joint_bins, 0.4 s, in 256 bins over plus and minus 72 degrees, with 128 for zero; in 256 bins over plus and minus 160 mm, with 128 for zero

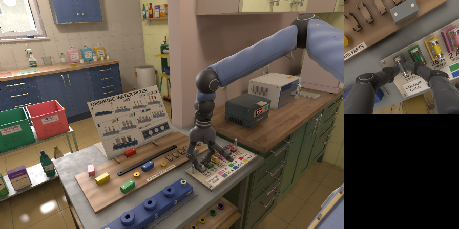R joints 112 42 -120 123 -65 6 -73, 629 -194 40, -1 6 -100, -48 -88 -5, 65, tips 0 -16 177, 15 16 177, -15 129 153. Torso joints 676. Base. Camera 107 310 596, 75 -52 -41, -59 -81 -4

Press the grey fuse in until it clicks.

130 124 128 129 123 129 133 110 128 127 128 128 127 129 128 128 128 128 128 128 128
